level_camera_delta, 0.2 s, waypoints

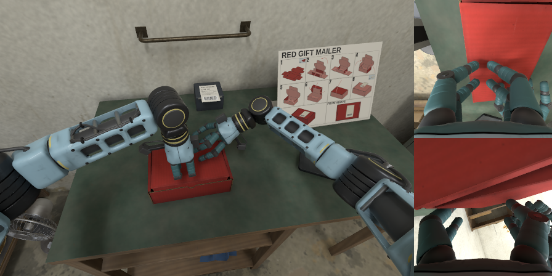R -25 499 414, -85 50 -19, 3 -30 -95, 78, tips 19 -48 131, 19 46 131, -19 48 131, -19 -48 131. L -60 478 313, 7 100 2, -16 -1 99, 12, tips 19 14 132, 19 -14 131, -19 -14 131, -19 14 131. Base. Camera 595, 0 75 67, 100 0 0

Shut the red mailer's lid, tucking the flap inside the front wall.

R520450520501500500475t500513500i500488500m500486500r500512500 L500526502499499500500t500500500m500502500r500500500 B500500500
